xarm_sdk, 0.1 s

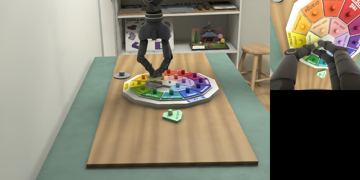R 714 -54 92, 0 0 -100, -95 -33 0, 0, tips 0 -10 176, 15 17 178, -15 3 175. Base. Camera 264 1133 510, 38 -85 -36, -92 -39 -4
arm.set_servo_cartesian([714.0, -53.7, 91.7, -179.9, 0.1, -70.9])
arm.set_gripper_position(0)
arm.move_thumb(0.0, -10.4, 175.7)
arm.move_index(15.2, 16.8, 178.2)
arm.move_middle(-15.2, 2.9, 175.1)
base.move(0.0, 0.0, 0.0)

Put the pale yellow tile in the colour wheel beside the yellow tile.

arm.set_servo_cartesian([714.8, -51.8, 86.5, -179.9, 0.1, -71.0])
arm.move_thumb(0.0, 0.3, 170.7)
arm.move_index(15.2, 4.6, 174.0)
arm.move_middle(-15.2, 1.2, 174.0)
